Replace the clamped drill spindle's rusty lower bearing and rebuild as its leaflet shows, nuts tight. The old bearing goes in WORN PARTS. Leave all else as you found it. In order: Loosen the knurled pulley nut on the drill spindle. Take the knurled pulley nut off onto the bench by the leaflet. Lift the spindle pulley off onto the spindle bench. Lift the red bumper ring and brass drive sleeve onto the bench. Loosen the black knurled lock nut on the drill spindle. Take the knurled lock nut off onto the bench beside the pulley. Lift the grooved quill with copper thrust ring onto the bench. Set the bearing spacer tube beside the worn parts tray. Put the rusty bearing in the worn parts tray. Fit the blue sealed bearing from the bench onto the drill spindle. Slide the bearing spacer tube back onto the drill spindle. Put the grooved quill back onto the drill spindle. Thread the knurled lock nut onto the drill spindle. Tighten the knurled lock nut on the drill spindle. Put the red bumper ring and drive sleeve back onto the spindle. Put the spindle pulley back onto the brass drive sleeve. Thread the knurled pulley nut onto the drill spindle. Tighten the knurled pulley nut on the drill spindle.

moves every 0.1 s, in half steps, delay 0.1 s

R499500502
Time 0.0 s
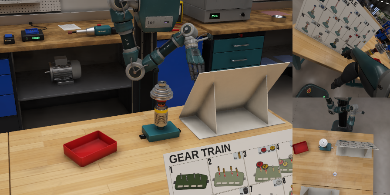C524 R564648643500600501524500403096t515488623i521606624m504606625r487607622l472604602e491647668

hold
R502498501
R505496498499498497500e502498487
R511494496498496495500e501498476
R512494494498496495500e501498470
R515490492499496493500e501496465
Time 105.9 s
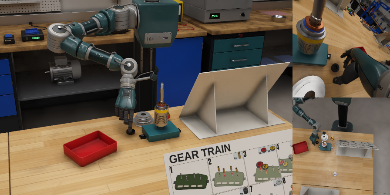C524 R488668563500600500494500400059t515498625i519598626m505547596r490540566l479539559e414593610

Rm501500491
Rm500500495
R504496502501498498500t500506501i500497501m500499497
R508482497501492489500t500511501i500491501
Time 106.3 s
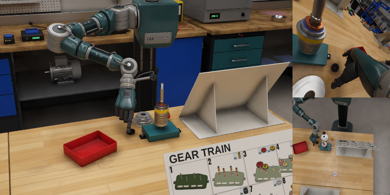C524 R488667563500600500494500400072t515488623i515605624m506544576r490540566l479539559e414593610

R513466491502486481500t500512501i500486501
R519456489502480477500i500490501
R522452486504478473500t500509501i500491501m500500499r500500499l500500499
R522452486505478471500t500502500i500497500r500500501l501500500
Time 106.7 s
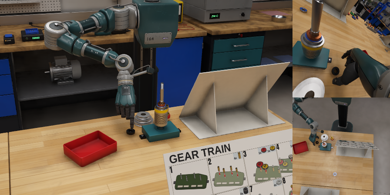C524 R491661561512599503504502400053t515500624i515592625m506544575r490540566l479539559e409591613

R523452485504478473500t500504500i500497500r500499500
R522454486504478473500t501514500i501487500m500500498r500500498l500500499
R526456488505478471500t500501500i500499500m500500501r500500499l500500501
R536464491502480472500t500511500i500489500m500500499r500501499l500500499e501488498
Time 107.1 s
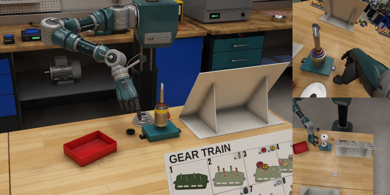C524 R497651558531595510521503402043t515507625i515586626m506544573r490540566l479539559e406588617

R546480496503482475500t499494499i499507499m500500501r500500501l500500501
R547500503502488483500r500500501
R539516510502494492500
R523512511i500503500
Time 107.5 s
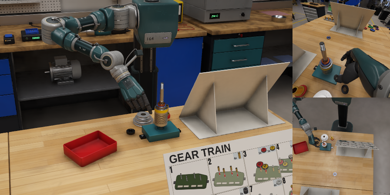C524 R506647556545587517534501406041t515509624i515585625m506544574r490540565l478539559e408587615

hold
R502500505498500499500
R501500503
R502500501500500500500
